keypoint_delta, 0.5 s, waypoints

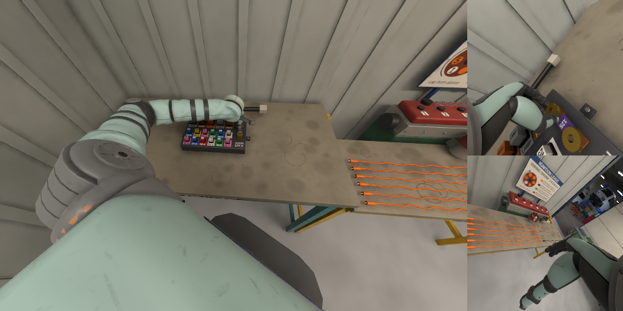R 588 200 -57, 0 100 0, 87 0 50, 81, tips 13 -10 103, 18 89 104, 3 90 105. L 18 530 529, 0 100 0, -20 0 -98, 14, tips 19 -26 104, 17 -56 106, 4 -47 103. Base. Camera 599, -1 83 56, 100 1 0

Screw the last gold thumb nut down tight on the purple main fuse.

R502501503499499500499500500 L505502502502501513498501486t492460476i499533483m501504498
